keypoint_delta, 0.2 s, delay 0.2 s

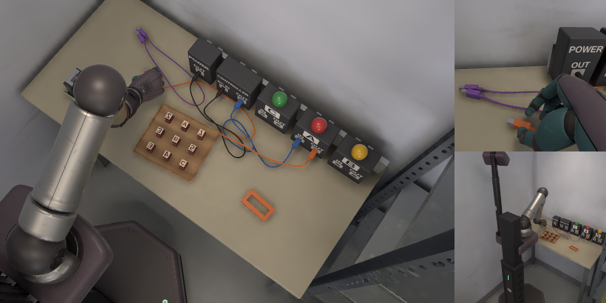R -231 1417 659, -19 82 54, 87 -12 48, 8, tips 15 30 124, 15 63 125, 6 44 74, -10 40 66, -21 39 59. Camera 1461, 0 96 29, 100 0 0

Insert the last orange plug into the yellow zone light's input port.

R476524491543495523531488516t501504500i501495500m500500500r500500500l500500500
